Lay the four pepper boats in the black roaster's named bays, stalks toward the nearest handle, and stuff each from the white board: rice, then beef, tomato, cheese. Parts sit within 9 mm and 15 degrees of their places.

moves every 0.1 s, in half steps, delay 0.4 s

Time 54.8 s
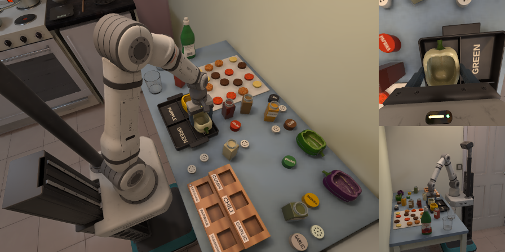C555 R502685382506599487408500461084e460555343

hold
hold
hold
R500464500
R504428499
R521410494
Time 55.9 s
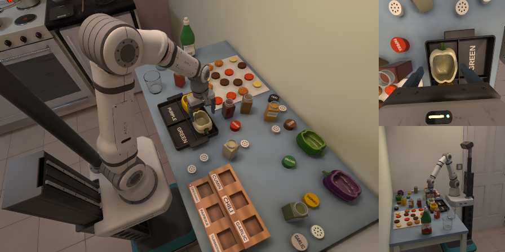C555 R505673381506599487408500461094e457552338

R614498473492498497500
R614504473492498497500
R612504473493498495500
R612506473493498495500
R614506475493498495500
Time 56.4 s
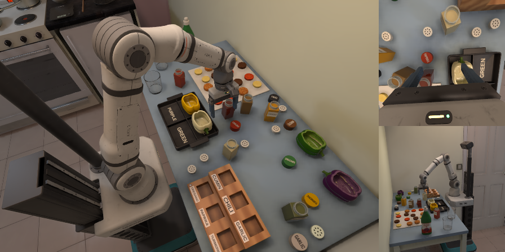C555 R529662376507598481409499460101e463554336

R614508475493498495500
R614508473493498495500
R612508473492498497500
R612508475492498497500
R612510475493498495500
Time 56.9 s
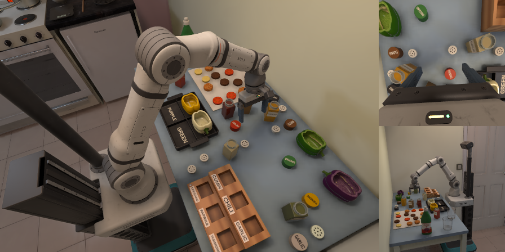C555 R558663369511596475409500458102e480562340

R612512475493498495500
R612512473493498495500
R614512475493498495500
R610512476493498495500
R593518478495498495500
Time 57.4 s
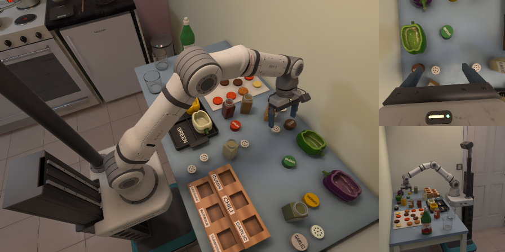C555 R588665362514594470410499457102e498576342

R572524484494498497500
R540516491
R514506498
hold
R498496500500500498500
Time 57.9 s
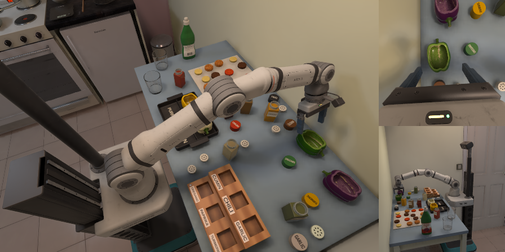C555 R614669356517592465410500456102e517601343

hold
hold
hold
R498528486500496500500
R501552474500494500500
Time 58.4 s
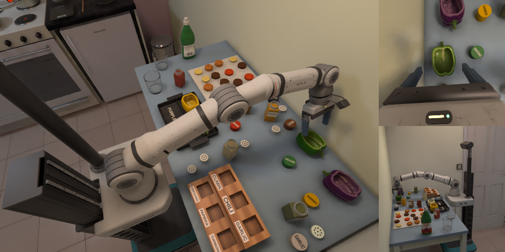C555 R618671355518591463410500455102e521609344

R500548476
R502526486
R504530489
R509544483500500500497
R509542483
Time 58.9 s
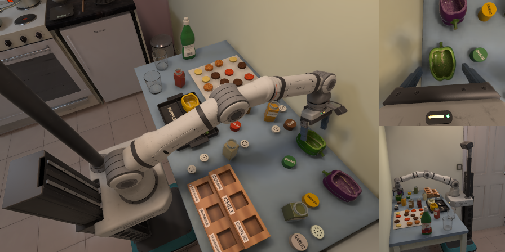C555 R618677352519591464412500453102e520607342

R506524489500500500496
R501508496
R500502498500500500497
R500500500
R500500500500500500497
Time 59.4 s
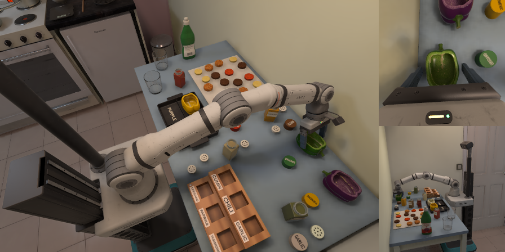C555 R620686348519591464412500453098e522611341

hold
R500498500500500498497
hold
R498498500500500500497
hold
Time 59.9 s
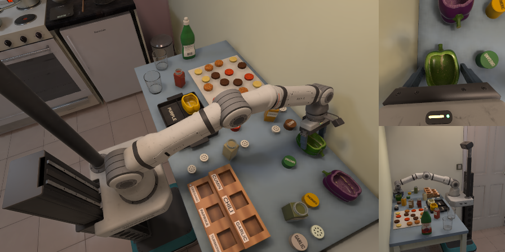C555 R620687348519591464412500453092e523611340

R500500500500500500497
R500500500
R500500500500500500497
hold
hold
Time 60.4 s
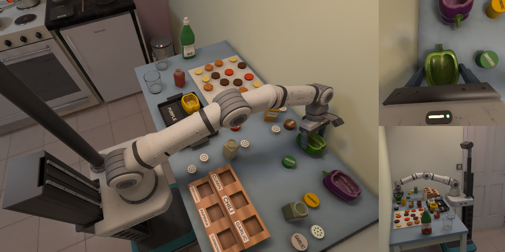C555 R620687348519591464412500453084e523611340

R500500500500500500496
R500500500500500500508
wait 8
R500482500
R496460499
R475440504
R446436507
R418440514
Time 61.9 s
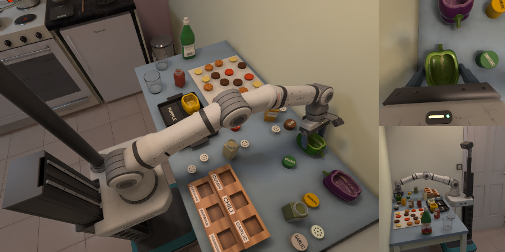C555 R620687348519591464412500453084e523611340

R402448515500502500500
R394454516
R394456516
R393458518500504502500
R393458518
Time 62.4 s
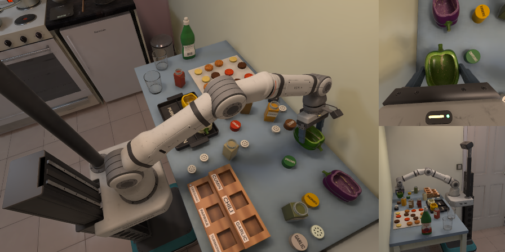C555 R610674349519591464412500453084e515595340

R393458518
R394456516500502500500
R393458518
R393458518500504502500
R393460518
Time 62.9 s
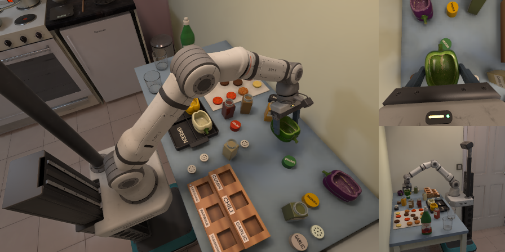C555 R583663354519591463411500455084e495572339

R393462518
R391472518502502500500
R387484519500504500500
R387496519500504502500
R387502521
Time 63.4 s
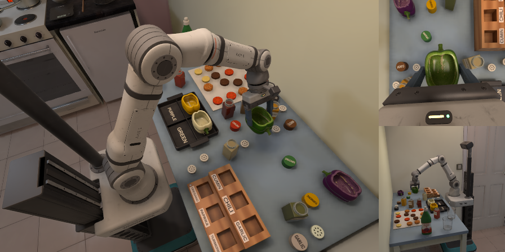C555 R556653358518591463410500457084e474558335

R389512519500502502500
R389522519500504500500
R393532520
R393536520
R393536520500502502500
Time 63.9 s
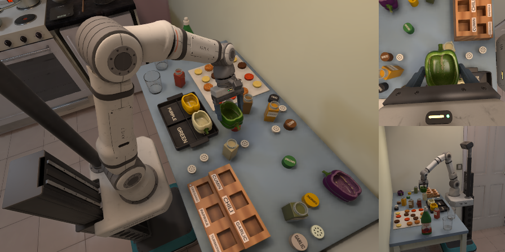C555 R524650363517591463409500458084e453550329

R393538520502504502500
R395542520
R404548518
R427556514500502500500
R456558511
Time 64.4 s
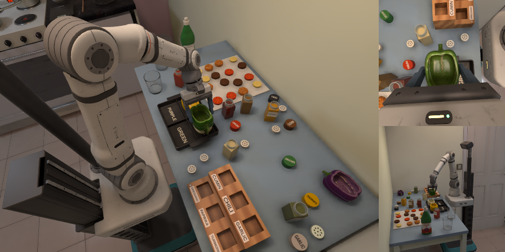C555 R499657367517591462408500460084e446548328

R481540507
hold
hold
hold
hold
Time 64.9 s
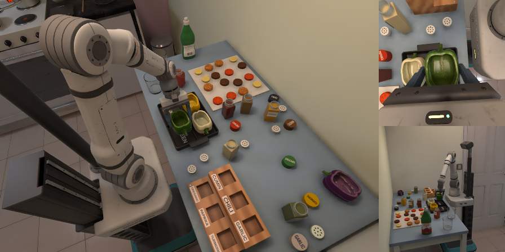C555 R478670371516591462408501462084e443549334

hold
hold
R500522500
R500546502500502500500
R500556502
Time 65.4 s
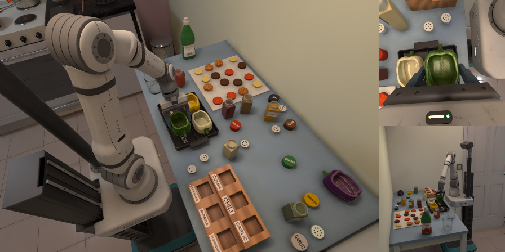C555 R477672371516591463407500462084e444549335

R500550500
R500538498
R500524500
R500512502
R498504500500500500510
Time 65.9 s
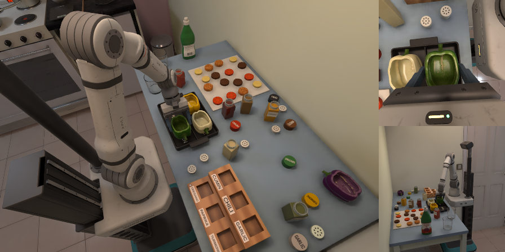C555 R477681372515591462407500463084e446552341

hold
hold
hold
hold
hold
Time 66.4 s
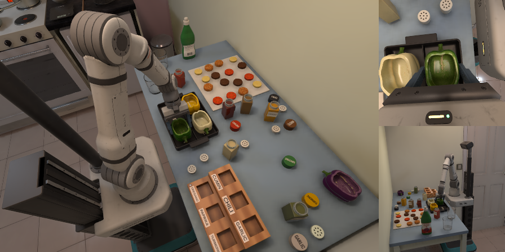C555 R477685371515591462407500463084e448554346

R500462500
R506430499
R531428485
R562448472500498502500
R587464464498496502500
R596472460498496500500
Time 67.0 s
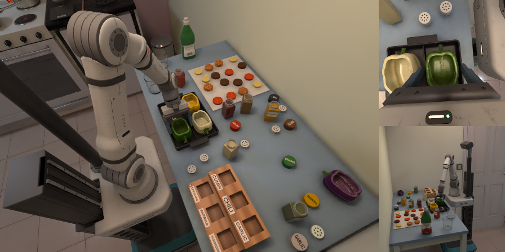C555 R477681372515591462407500463094e448553344

R599474456500496498500
R601474457500496498508
R603476457500496500500
R601476457498494500500
R601476457498494498500
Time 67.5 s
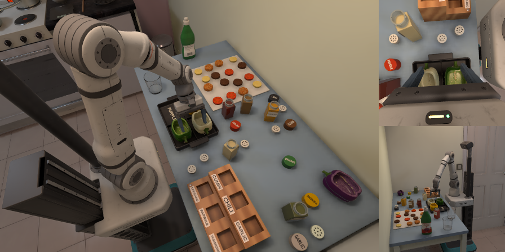C555 R495669364515591463408499461094e448549332

R601476457498494498500
R603482457
R605488457500496500500
R605494457500494498500
R605498455500494498500
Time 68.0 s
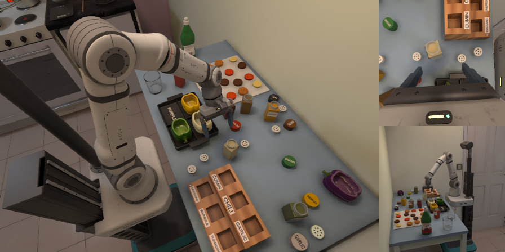C555 R521663352517591463410500457102e455550328

R603500455
R605504457498496500500
R605508457498494500500
R605510457500494498500
R603510457500496498500
